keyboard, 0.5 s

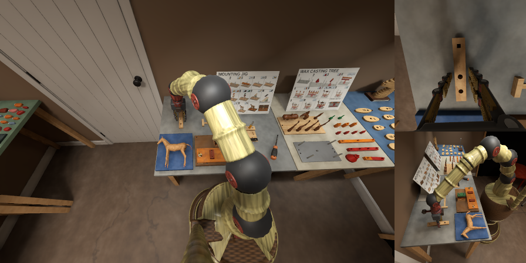R -119 778 586, 0 100 0, 100 0 7, 46. Base. Head 0 58. Camera 802, 0 85 52, 100 0 0

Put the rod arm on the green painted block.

> x26
